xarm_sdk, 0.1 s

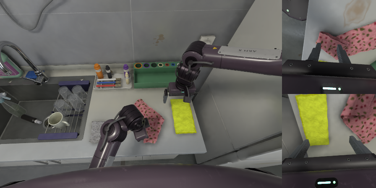R 474 -202 138, 0 0 -100, 0 100 0, 110. L 336 -22 97, 8 -19 -98, 96 27 3, 43. Base. Camera 126 -5 721, 56 -3 -83, -5 -100 0
right.set_servo_cartesian([474.4, -202.2, 138.1, 179.9, -0.1, 180.0])
right.set_gripper_position(850)
left.set_servo_cartesian([335.8, -22.0, 96.7, 178.5, 12.0, 105.1])
left.set_gripper_position(335)
base.move(0.0, 0.0, 0.0)

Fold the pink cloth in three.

right.set_servo_cartesian([474.4, -202.3, 138.0, 180.0, -0.1, 180.0])
left.set_servo_cartesian([339.5, -26.0, 96.2, 178.2, 12.6, 105.5])
base.move(0.0, 0.1, 0.0)
